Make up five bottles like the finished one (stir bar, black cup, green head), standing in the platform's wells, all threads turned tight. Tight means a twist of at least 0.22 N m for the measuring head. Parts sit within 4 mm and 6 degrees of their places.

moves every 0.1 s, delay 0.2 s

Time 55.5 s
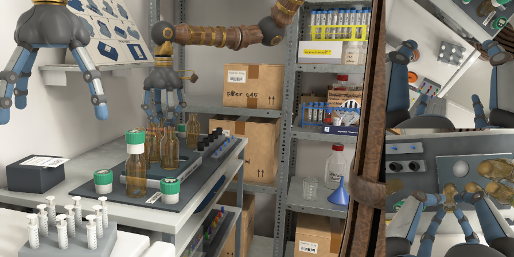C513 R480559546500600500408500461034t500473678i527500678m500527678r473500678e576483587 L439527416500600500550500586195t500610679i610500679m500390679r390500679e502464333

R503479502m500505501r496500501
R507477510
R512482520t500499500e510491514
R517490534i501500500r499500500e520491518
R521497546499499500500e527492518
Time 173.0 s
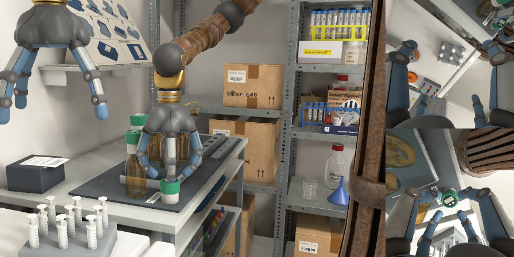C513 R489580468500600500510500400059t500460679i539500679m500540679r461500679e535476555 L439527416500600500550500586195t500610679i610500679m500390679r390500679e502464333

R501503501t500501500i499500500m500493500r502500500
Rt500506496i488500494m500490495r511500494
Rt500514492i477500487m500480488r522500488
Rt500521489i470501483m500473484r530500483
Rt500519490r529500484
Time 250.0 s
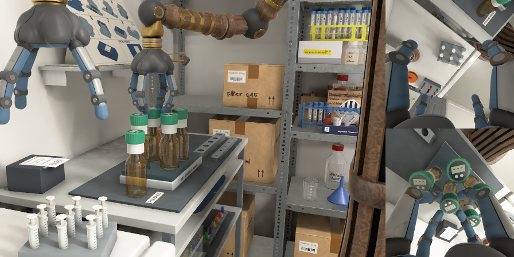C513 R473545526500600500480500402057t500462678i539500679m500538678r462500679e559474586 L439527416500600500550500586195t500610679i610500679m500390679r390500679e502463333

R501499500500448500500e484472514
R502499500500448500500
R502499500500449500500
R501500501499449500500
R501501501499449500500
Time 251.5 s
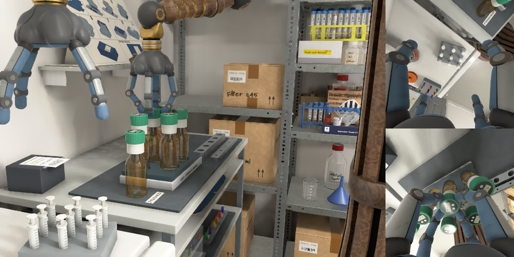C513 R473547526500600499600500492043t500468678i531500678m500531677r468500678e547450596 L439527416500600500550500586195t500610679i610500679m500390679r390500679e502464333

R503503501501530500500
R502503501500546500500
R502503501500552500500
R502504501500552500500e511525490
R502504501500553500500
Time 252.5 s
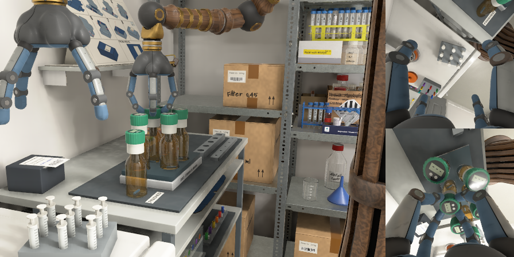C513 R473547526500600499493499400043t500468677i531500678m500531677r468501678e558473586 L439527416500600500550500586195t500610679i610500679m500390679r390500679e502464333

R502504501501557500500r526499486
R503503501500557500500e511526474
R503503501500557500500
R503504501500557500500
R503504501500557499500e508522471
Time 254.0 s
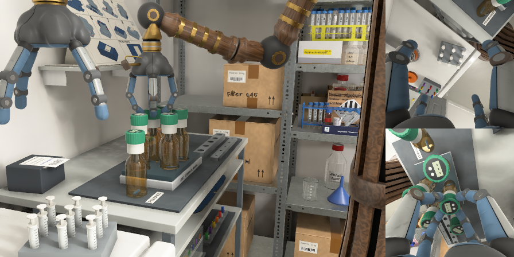C513 R473547526501600500506500600048t500466678i534499678m501534678r466501678e571503547 L439527416500600500550500586195t500610679i610500679m500390679r390500679e502464333

R503496501501494500500m499501500
R503496500500468500500e496494515
R502497501500452500500e495491521
R501497502500447500500
R501498500499446500500e494489523
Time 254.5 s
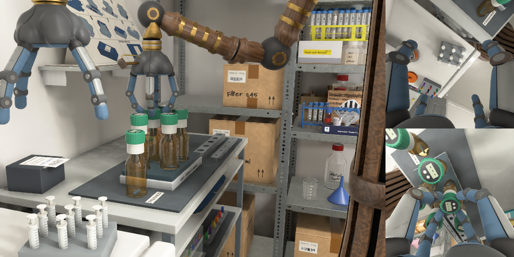C513 R473546526500600500492500600051t500464678i536499679m500535678r465501678e572503547 L439527416500600500550500586195t500610679i610500679m500390679r390500679e502464333

R501499500499446500500
R502499501500446500500e493486527
R502499500500446500500
R502499501500446500500
R501499500499446500500e489480528
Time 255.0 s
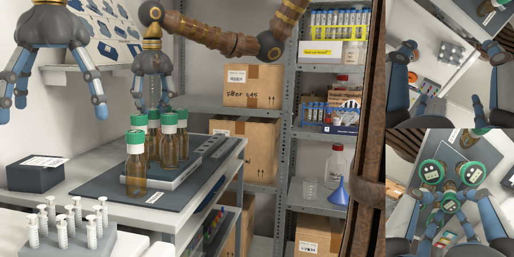C513 R473546526500600501406499535051t500464678i536499679m500535678r465501678e569496563 L439527416500600500550500586195t500610679i610500679m500390679r390500679e502464333

R502499500499446499500
R502499501500446499500
R501499500499446500500e486474526
R501498500499446500500
R502498501500446500500
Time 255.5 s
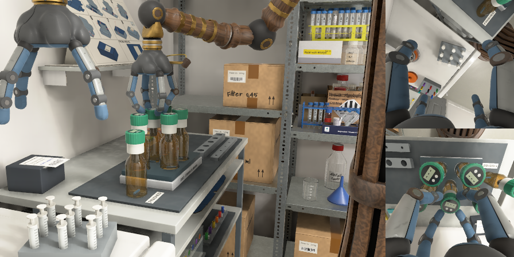C513 R473546526500600501416500446051t500464678i536499678m500535678r465501678e565487574 L439527416500600500550500586195t500610679i610500679m500390679r390500679e502464333

R502499501500446500500
R501499501499446500500
R501500501499447499500e484471517
R502500500500449500500
R502500500500449500500
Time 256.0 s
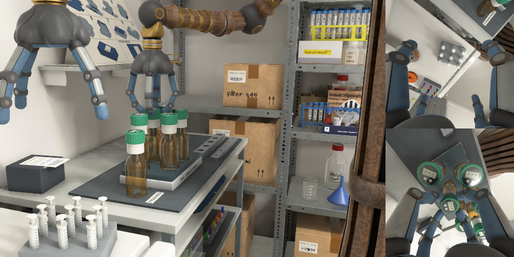C513 R473546526500600500504500400051t500464678i536499678m500535678r464501678e558473587 L439527416500600500550500586195t500610679i610500679m500390679r390500679e502464333

R502501500499453500500t500502501i497501501m500498501r499499501
R501501501499466500500t500507501i491501501m500493501
R501500501500481500500t500510501i489501500m500490501
R502501500500492500500t500504498i493500496m500493497r509500497
R502504500500505500500t500510493i485500490m502482490r520500491
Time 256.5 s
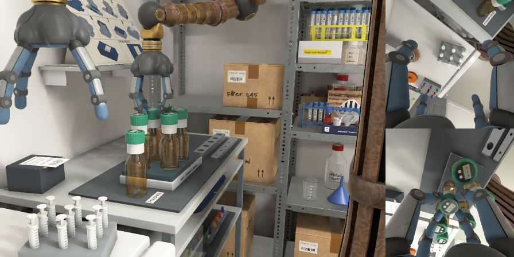C513 R473547526500600500576500435046t500468680i531500680m499533680r463500679e551460593 L439527416500600500550500586195t500610679i610500679m500390679r390500679e502464333

R502505500500527500500t500518489i475499485m502472483r529500486e505514493
R502504501500546500500t500519490i474501486e510522490
R502504501500554500500t500518491m499474486r525499488e513527487
R502503501500555500500e513529484
R502503501500555500500
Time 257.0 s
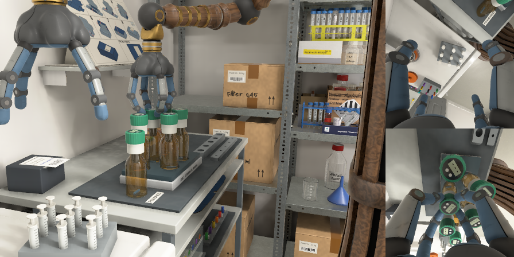C513 R473547526500600500531500405043t500468678i531499678m501531678r467501677e555467590 L439527416500600500550500586195t500610679i610500679m500390679r390500679e502464333

R502503501500555500500
R502503501500555500500
R502504501500555499500e510525477
R503505501500555499500e509524476
R503506501501554500500e511525474
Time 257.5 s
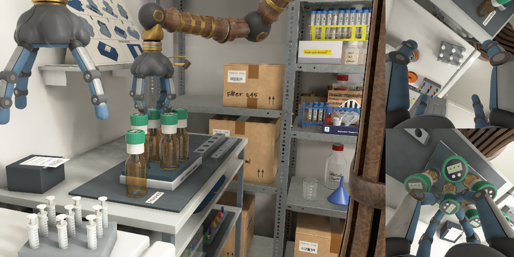C513 R473548526500600499435499424043t500468678i531499678m501531678r467501677e563482580 L439527416500600500550500586195t500610679i610500679m500390679r390500679e502464333

R503507501501554500500e511524471
R502508501500555500500i475503487r524497489e510522470
R503509501500555500500e509521470
R503509501500555499500i474501486r526499487e508520471
R503509501500555499500e507518471
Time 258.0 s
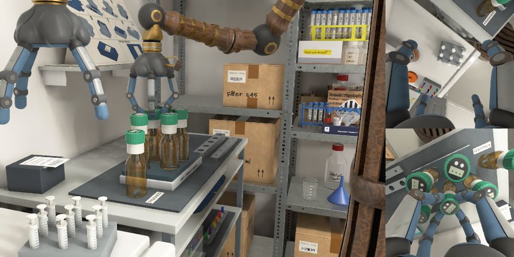C513 R473548526499600500401499514043t500468677i531499678m501531678r467501677e568494565 L439527416500600500550500586195t500610679i610500679m500390679r390500679e502463333

R503509501500555499500e506515472
R504509501501555500500e506513473
R504509501501555500500e506512475
R503508501500555500500e504510476
R503508501500552499500e503508479
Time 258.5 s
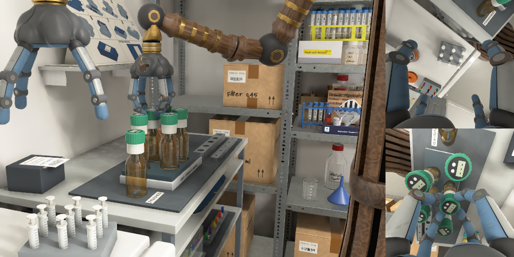C513 R473548526500600500450500587043t500468677i532497678m505531677r469503676e571500554 L439527416500600500550500586195t500610679i610500679m500390679r390500679e502464333

R503509501501543499500e502506484
R503509502501531499500e502504489
R504508502501517499500
hold
R503508502
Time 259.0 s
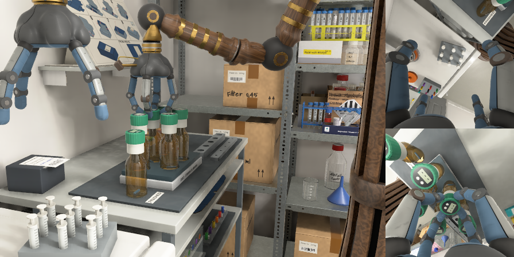C513 R473548525500600500521500598043t500468677i532494677m508530677r470505676e572504545 L439527416500600500550500586195t500610679i610500679m500390679r390500679e502464333

R503508502500503499500
R503507502t500511495i482504492m496483493r516497493
R503504502500501499500t500503499i495501499m499496499r504499499
R503501502501499499500t500499500i501500500m500501500r500501500
R503500502t500499500i501500500m500501500r499500500
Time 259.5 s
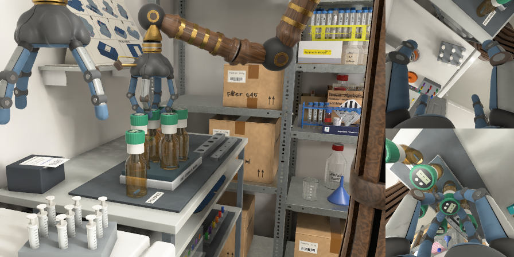C513 R473548525500600500521500598044t500467678i533494678m507531677r470504676e572504545 L439527416500600500550500586195t500610679i610500679m500390679r390500679e502464333

R503499502t500499499i501500499m500501499r499500499
R503498501t500498500i501500500m500501500r498500500
R503497500m500501500
Rt500499500m500501500r499500500
R502499501
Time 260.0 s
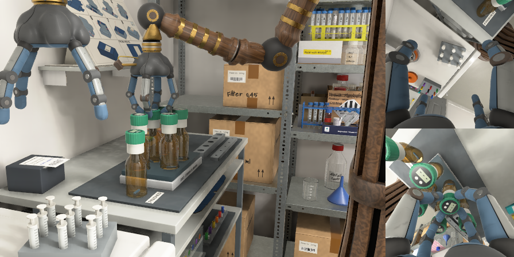C513 R473548526500600500521500598049t500464678i535494678m507533677r467505677e572504545 L439527416500600500550500586195t500610679i610500679m500390679r390500679e502464333

hold
hold
Rt500501500
hold
hold
R502500501
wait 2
R502490501
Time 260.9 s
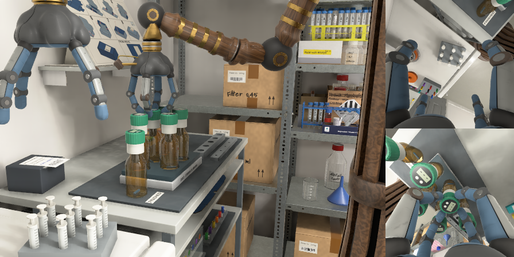C513 R473547526500600501521499598050t500464678i536494678m507534677r467505676e572504545 L439527416500600500550500586195t500610679i610500679m500390679r390500679e502464333

R502481500500499500500t500498500i502500500m500502500r498500500
R503475500500494500500
R505473499500489500500t500498500i503502500m498504501r497499501e491491518
R508473498499481500500t500498500i503504500m495504501r496497501e490484536
R513475497499467500500t500498501i503504501m494504502r496497502e492479546
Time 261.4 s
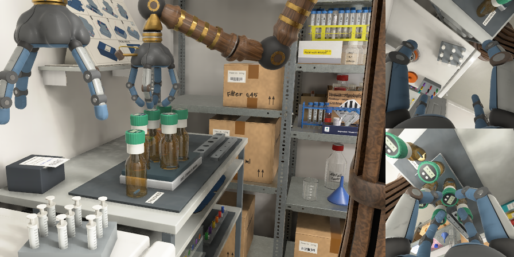C513 R474537525500600501513499599054t500462678i538495678m507536677r465504677e570502549 L439527416500600500550500586195t500610679i610500679m500390679r390500679e502464333

R517477496500457500500t500498501i502503501r496497502e493477545
R519478495500454499500e493478538
R517480495499457499500i501501500m499501500e492476535
R514483495499464499500i500501500m499501500e489471538
R510489497499475499500e489472532
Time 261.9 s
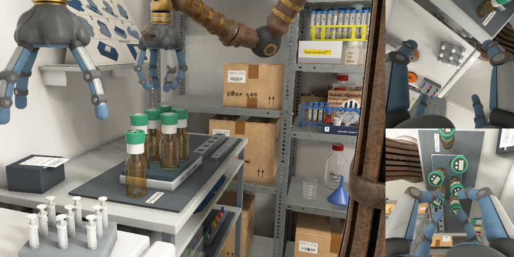C513 R481525523499600501443499582060t500460679i541499679m501540679r460501679e567491571 L439527416500600500550500586195t500610679i610500679m500390679r390500679e502464333

R506495499499489499500e493484516
R503498500499497499500
hold
hold
hold
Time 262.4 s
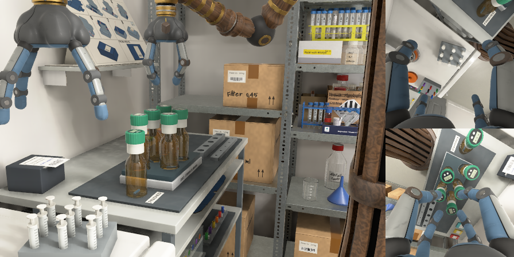C513 R484522522500600500425500567061t500460679i541500679m500540679r460501679e565484579 L439527416500600500550500586195t500610679i610500679m500390679r390500679e502464333

hold
hold
hold
hold
hold
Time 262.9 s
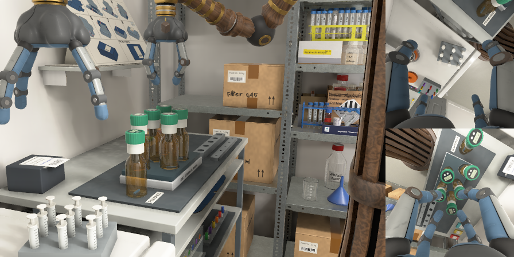C513 R484522522500600500425500567061t500460679i541500679m500540679r460501679e565484579 L439527416500600500550500586195t500610679i610500679m500390679r390500679e502464333

hold
hold
hold
hold
hold
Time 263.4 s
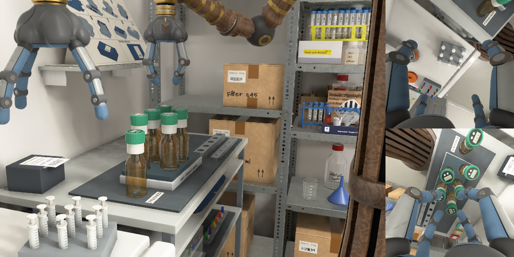C513 R484522522500600500426500567061t500460679i541500679m500540679r460501679e565484579 L439527416500600500550500586195t500610679i610500679m500390679r390500679e502464333

done
